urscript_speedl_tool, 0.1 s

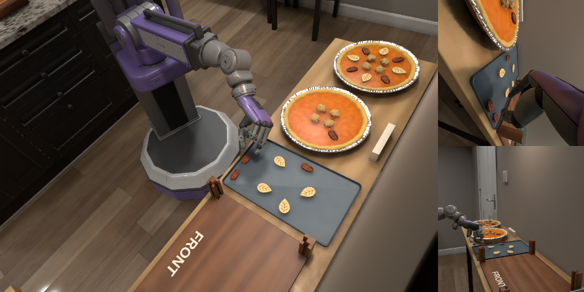R -23 646 458, -40 70 -59, 82 -1 -57, 11, tips 15 26 122, 15 69 123, 6 36 87, -8 31 78, -18 32 70. Base. Camera 1543, -14 80 58, 99 17 0

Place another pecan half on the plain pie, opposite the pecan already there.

speedl(in_tool([0.011, -0.022, 0.042, 0.07, -0.03, 0.08]), a=5)
rq_move(224)
set_thumb([0.000, 0.000, 0.000])
set_index([0.000, 0.000, 0.000])
set_middle([0.000, 0.000, 0.000])
set_ring([0.000, 0.000, 0.000])
set_little([0.000, 0.000, 0.000])
set_base([0.000, 0.000, 0.00])
